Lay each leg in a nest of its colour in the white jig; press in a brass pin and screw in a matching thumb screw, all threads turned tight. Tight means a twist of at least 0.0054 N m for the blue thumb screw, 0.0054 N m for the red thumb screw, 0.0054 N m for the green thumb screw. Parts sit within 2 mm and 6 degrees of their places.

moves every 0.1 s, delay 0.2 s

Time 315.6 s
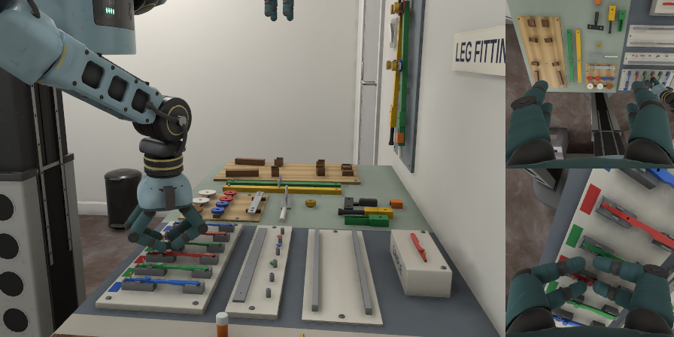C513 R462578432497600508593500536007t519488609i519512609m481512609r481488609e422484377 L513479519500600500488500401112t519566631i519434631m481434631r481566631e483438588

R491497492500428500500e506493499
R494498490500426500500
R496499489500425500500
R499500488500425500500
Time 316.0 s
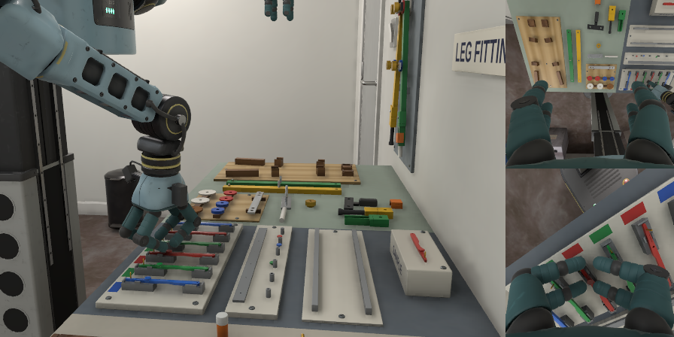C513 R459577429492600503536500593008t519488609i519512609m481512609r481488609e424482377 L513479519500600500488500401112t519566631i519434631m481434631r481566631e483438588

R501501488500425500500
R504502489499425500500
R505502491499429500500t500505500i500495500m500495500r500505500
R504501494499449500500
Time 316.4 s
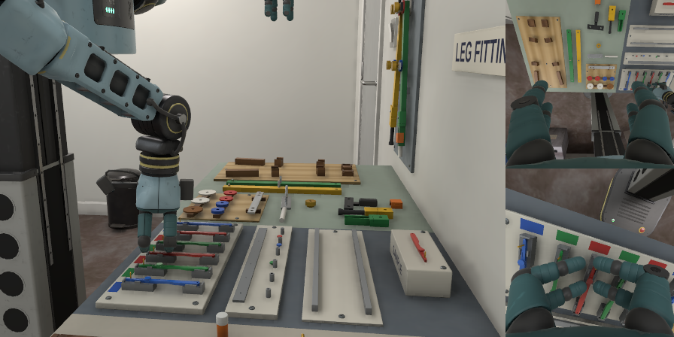C513 R460578425492600496451499587008t519488609i519512609m481512609r481488609e425481377 L513479519500600500488500401112t519566631i519434631m481434631r481566631e483438589

Rr500505500
Rt500505500i500495500m500495500r500505500
Rt500501500i500499499m500498499r500502499
Rt500500499i500499499m500498498r500502498
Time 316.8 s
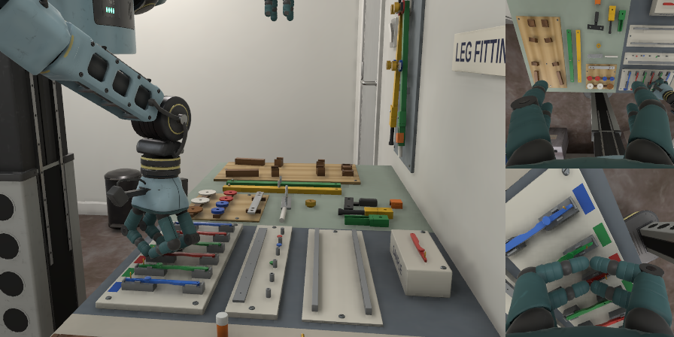C513 R461578423495600493418500558000t519492609i519507609m481508609r481492609e425481377 L513479519500600500488500401112t519566631i519434631m481434631r481566631e483438589

R499501501500504500500i500499498
R497500504500524500500t500500499
R494500507500548500500e501501500
R493500510500565500500
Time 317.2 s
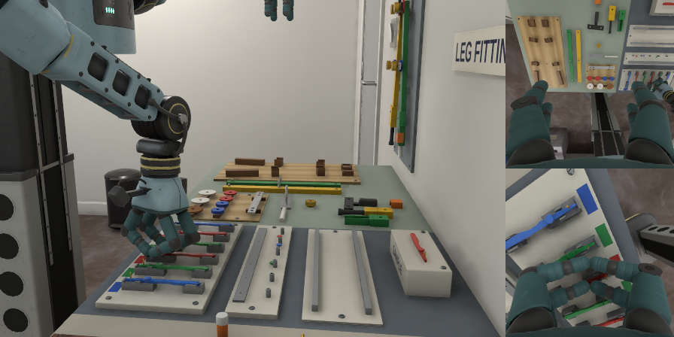C513 R461578423495600493420500559000t519493608i519507608m481508609r481492609e425481377 L513479519500600500488500401112t519566631i519434631m481434631r481566631e483438589

R494500512500572500500
R497500513500574500500
R499500513500575500500
R502500512500575500500
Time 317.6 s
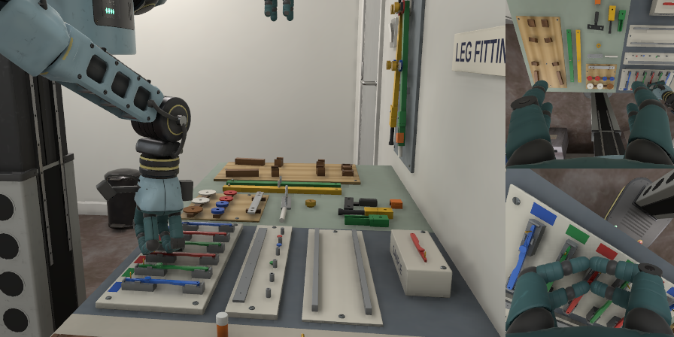C513 R459578426492600498480500598000t519493608i519507608m481508609r481492609e424482377 L513479519500600500488500401112t519566631i519434631m481434631r481566631e483438588

R504500511500575500500
R507500510501575500500
R508500508501571500500e498502501
R506500505501550500500t500499500i500501500m500499499r500501499
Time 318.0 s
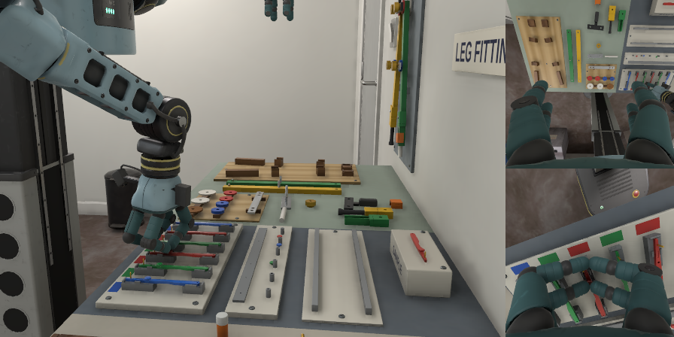C513 R461578431494600506571500571000t519493608i519507608m481508609r481492609e423484377 L513479519500600500488500401112t519566631i519434631m481434631r481566631e483438588

R503500503500527500500t500497501i500503501m500502500r500498500
Rt500496501i500505501m500504500r500496500
R499499501
Rt500498500
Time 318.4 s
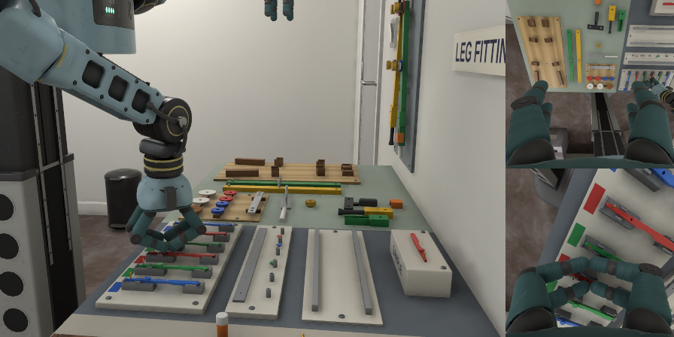C513 R462579432497600508594500534001t519491609i519508609m481509609r481492609e423484377 L513479519500600500488500401112t519566631i519434631m481434631r481566631e483438589

R498499500500496500500
R496498498500475500500
R493497496500452500500
R491497494500435500500
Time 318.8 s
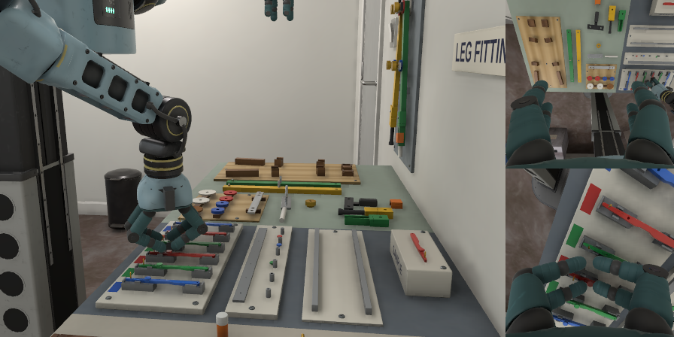C513 R462578432497600508593500536007t519488609i519512609m481512609r481488609e423484377 L512479519500600500488500401112t519566631i519434631m481434631r481566631e483438589

R492498492500428500500
R493498490500426500500
R496499489500425500500
R498500488500425500500
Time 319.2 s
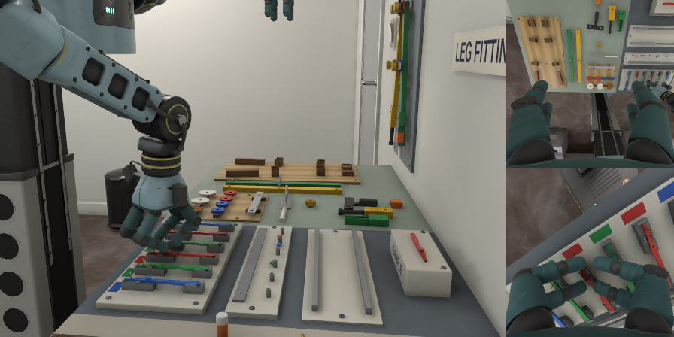C513 R459578429492600503535500594007t519488609i519512609m481512609r481488609e423483377 L513479519500600500488500401112t519566631i519434631m481434631r481566631e483438589

R501501488500425500500e507496500
R504502489500425500500e508496500
R506502491499429500500e508497500
R505501494499450500500
